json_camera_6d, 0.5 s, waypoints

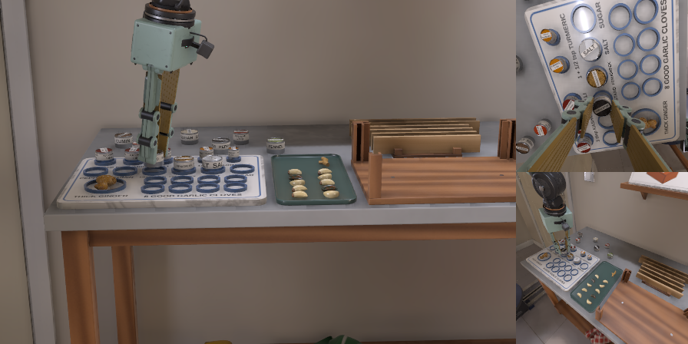R -194 -48 1571, -15 92 35, -33 29 -90, 37. Camera 472, -1 -96 -29
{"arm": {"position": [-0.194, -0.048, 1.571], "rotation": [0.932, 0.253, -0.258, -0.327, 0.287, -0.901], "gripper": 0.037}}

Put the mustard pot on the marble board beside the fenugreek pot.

{"arm": {"position": [-0.194, -0.044, 1.570], "rotation": [0.933, 0.248, -0.260, -0.326, 0.282, -0.902], "gripper": 0.035}}
